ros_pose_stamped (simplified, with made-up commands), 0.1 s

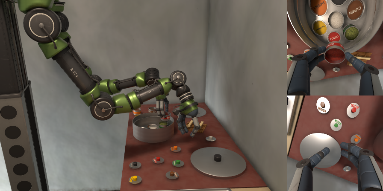R 629 -284 952, 1 0 -100, -38 92 0, 27, tips 0 -23 145, 12 22 147, -12 21 147. L 619 6 935, 14 -10 -98, 64 77 1, 47, tips 0 33 145, 12 -30 147, -12 -32 147. Base. Camera 196 -1204 1448, 23 92 -30, 97 -26 -3
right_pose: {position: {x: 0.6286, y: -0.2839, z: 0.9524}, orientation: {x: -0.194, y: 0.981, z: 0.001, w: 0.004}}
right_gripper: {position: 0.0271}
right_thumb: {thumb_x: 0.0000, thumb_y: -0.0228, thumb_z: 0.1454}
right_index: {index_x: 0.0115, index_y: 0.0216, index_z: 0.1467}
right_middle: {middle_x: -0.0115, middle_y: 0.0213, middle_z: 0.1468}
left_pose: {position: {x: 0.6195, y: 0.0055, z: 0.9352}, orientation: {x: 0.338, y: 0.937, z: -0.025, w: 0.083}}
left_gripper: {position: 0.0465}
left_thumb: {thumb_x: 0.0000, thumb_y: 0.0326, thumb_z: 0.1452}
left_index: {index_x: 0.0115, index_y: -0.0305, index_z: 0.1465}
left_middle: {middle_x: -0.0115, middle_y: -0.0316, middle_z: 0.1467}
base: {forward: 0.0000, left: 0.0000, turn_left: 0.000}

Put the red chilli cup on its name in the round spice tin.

right_pose: {position: {x: 0.6286, y: -0.2836, z: 0.9525}, orientation: {x: -0.194, y: 0.981, z: 0.001, w: 0.004}}
right_gripper: {position: 0.0274}
right_thumb: {thumb_x: 0.0000, thumb_y: -0.0231, thumb_z: 0.1455}
right_index: {index_x: 0.0115, index_y: 0.0216, index_z: 0.1470}
right_middle: {middle_x: -0.0115, middle_y: 0.0213, middle_z: 0.1471}
left_pose: {position: {x: 0.6196, y: -0.0006, z: 0.9355}, orientation: {x: 0.342, y: 0.935, z: -0.028, w: 0.085}}
left_gripper: {position: 0.0316}
left_thumb: {thumb_x: 0.0000, thumb_y: 0.0223, thumb_z: 0.1433}
left_index: {index_x: 0.0115, index_y: -0.0222, index_z: 0.1451}
left_middle: {middle_x: -0.0115, middle_y: -0.0222, middle_z: 0.1451}
